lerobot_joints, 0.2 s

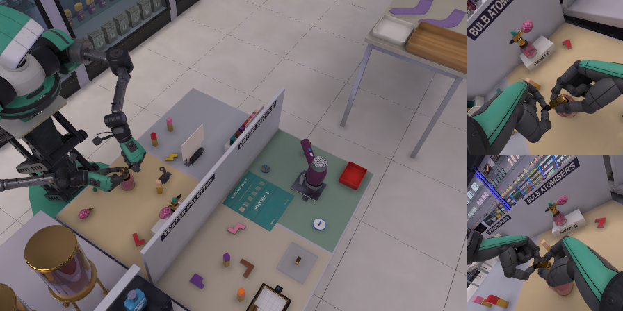R joints 64 51 -68 101 53 -14 95, 610 -47 101, 15 94 -31, 99 -17 -2, 1, tips 15 36 124, 16 59 125, 7 45 63, -10 43 56, -22 42 51. L joints 105 17 -96 73 78 -68 54, 616 -11 88, -17 -4 -98, -98 13 17, 0, tips 16 -36 105, 19 -55 107, 6 -44 63, -10 -43 56, -22 -42 51. Torso joints 222. Base. Camera 1459 -640 1397, -32 54 -78, 84 54 3
{"right_j1.pos": 64.0, "right_j2.pos": 51.2, "right_j3.pos": -67.9, "right_j4.pos": 100.7, "right_j5.pos": 53.3, "right_j6.pos": -13.9, "right_j7.pos": 95.3, "right_grip.pos": 1, "right_thumb_x.pos": 15.0, "right_thumb_y.pos": 35.9, "right_thumb_z.pos": 123.7, "right_index_x.pos": 16.0, "right_index_y.pos": 58.7, "right_index_z.pos": 124.8, "right_middle_x.pos": 6.9, "right_middle_y.pos": 45.0, "right_middle_z.pos": 62.5, "right_ring_x.pos": -10.1, "right_ring_y.pos": 43.1, "right_ring_z.pos": 55.8, "right_little_x.pos": -21.9, "right_little_y.pos": 41.6, "right_little_z.pos": 51.2, "left_j1.pos": 104.9, "left_j2.pos": 16.9, "left_j3.pos": -96.2, "left_j4.pos": 72.8, "left_j5.pos": 77.5, "left_j6.pos": -67.7, "left_j7.pos": 53.6, "left_grip.pos": 0, "left_thumb_x.pos": 16.0, "left_thumb_y.pos": -35.8, "left_thumb_z.pos": 105.5, "left_index_x.pos": 18.7, "left_index_y.pos": -55.3, "left_index_z.pos": 107.4, "left_middle_x.pos": 6.4, "left_middle_y.pos": -44.5, "left_middle_z.pos": 63.0, "left_ring_x.pos": -9.8, "left_ring_y.pos": -43.1, "left_ring_z.pos": 55.8, "left_little_x.pos": -22.2, "left_little_y.pos": -42.1, "left_little_z.pos": 50.8, "t1.pos": 222.2, "forward.pos": 0.0, "left.pos": 0.0, "turn_left.pos": 0.0}

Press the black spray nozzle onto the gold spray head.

{"right_j1.pos": 63.5, "right_j2.pos": 50.1, "right_j3.pos": -67.3, "right_j4.pos": 100.5, "right_j5.pos": 52.3, "right_j6.pos": -14.4, "right_j7.pos": 95.7, "right_grip.pos": 0, "right_thumb_x.pos": 20.4, "right_thumb_y.pos": 73.4, "right_thumb_z.pos": 103.1, "right_index_x.pos": 23.1, "right_index_y.pos": 23.6, "right_index_z.pos": 103.9, "right_middle_x.pos": 6.9, "right_middle_y.pos": 44.5, "right_middle_z.pos": 62.7, "right_ring_x.pos": -10.4, "right_ring_y.pos": 42.6, "right_ring_z.pos": 55.9, "right_little_x.pos": -21.3, "right_little_y.pos": 40.8, "right_little_z.pos": 51.4, "left_j1.pos": 105.2, "left_j2.pos": 15.7, "left_j3.pos": -96.4, "left_j4.pos": 72.5, "left_j5.pos": 77.0, "left_j6.pos": -68.6, "left_j7.pos": 56.5, "left_grip.pos": 0, "left_thumb_x.pos": 21.1, "left_thumb_y.pos": -55.7, "left_thumb_z.pos": 93.1, "left_index_x.pos": 23.7, "left_index_y.pos": -36.3, "left_index_z.pos": 93.3, "left_middle_x.pos": 6.3, "left_middle_y.pos": -44.6, "left_middle_z.pos": 63.7, "left_ring_x.pos": -9.9, "left_ring_y.pos": -43.2, "left_ring_z.pos": 55.6, "left_little_x.pos": -21.8, "left_little_y.pos": -42.1, "left_little_z.pos": 50.8, "t1.pos": 222.1, "forward.pos": 0.0, "left.pos": 0.0, "turn_left.pos": 0.0}
